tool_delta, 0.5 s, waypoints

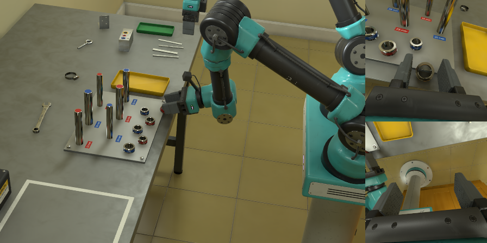R 85 908 1918, 0 100 0, 17 0 99, 94. L 21 1092 1690, -94 33 8, 9 0 100, 47. Camera 1122, 4 57 82, 100 -6 0

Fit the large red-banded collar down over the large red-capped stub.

L494501506500500500460
